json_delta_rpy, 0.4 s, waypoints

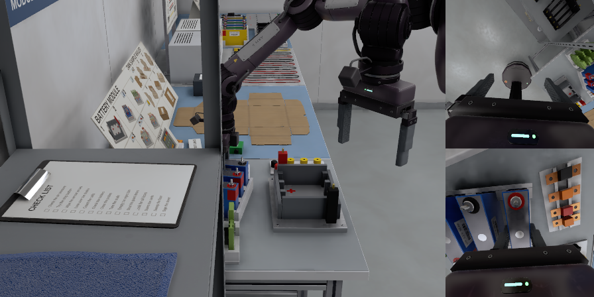R 327 -649 88, 0 0 -100, -79 -61 0, 40. L 512 -5 438, 0 0 -100, 0 -100 0, 110. Base. Camera 1227 492 829, -56 -71 -42, -78 62 -2

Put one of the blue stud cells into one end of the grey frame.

{"right": {"position": {"x": -3.8, "y": 4.5, "z": 54.1}, "rotation": {"roll": 0.2, "pitch": 0.3, "yaw": 0.6}, "grip": 0.27}, "left": {"position": {"x": 0.8, "y": -0.6, "z": -0.3}, "rotation": {"roll": 0.0, "pitch": 0.1, "yaw": 0.0}}, "base": {"forward": 0.1, "left": 0.0, "turn_left": 0.0}}
